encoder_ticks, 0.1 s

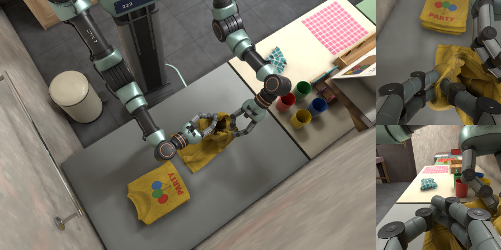R joints 30 -8 49 72 -95 -12, 509 63 193, -21 96 -17, 98 21 0, 0, tips 0 -4 145, 12 -1 146, -12 2 148. L joints 26 4 78 45 -92 19, 591 112 188, 16 -66 -73, -97 -23 0, 0, tips 0 10 147, 12 -7 147, -12 -6 148. Torso joints 818. Base. Camera 802 -203 1197, -29 16 -94, 45 89 1
2387,1959,2600,2865,970,1906,0,0,-4,145,12,-1,146,-12,2,148,2344,2094,2936,2565,1002,2259,0,0,10,147,12,-7,147,-12,-6,148,818,0,0,2048

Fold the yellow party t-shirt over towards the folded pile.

2408,1960,2524,2863,989,1854,0,0,8,139,12,-9,142,-12,-10,141,2341,2097,2914,2571,1023,2239,0,0,-5,140,12,4,142,-12,6,143,818,0,0,2048
